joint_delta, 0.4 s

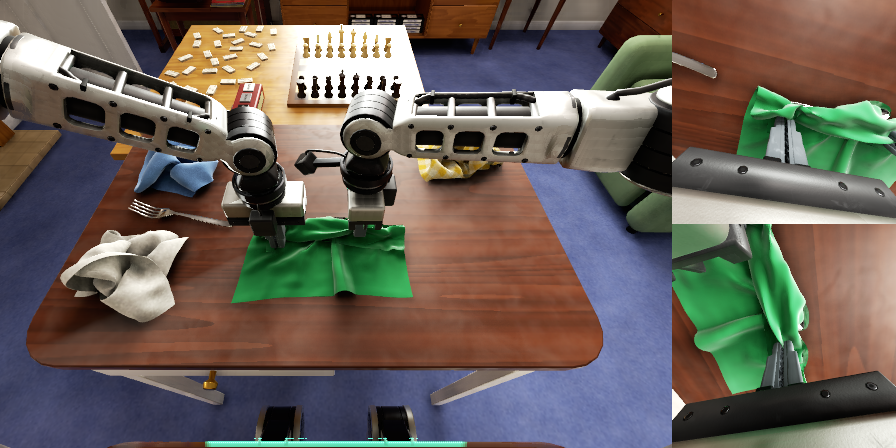R joints 77 21 -96 96 77 -81 -14, 413 -41 829, 0 0 -100, 100 0 0, 2. L joints 97 26 -123 105 89 -59 78, 396 100 818, 0 -1 -100, 1 -100 1, 2. Torso joints 397. Base. Head 0 54. Camera 113 0 1260, 58 0 -81, 0 -100 0

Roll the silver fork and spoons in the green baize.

R505503504511504493507502 L508506503511502495503502 B500500500 E501501
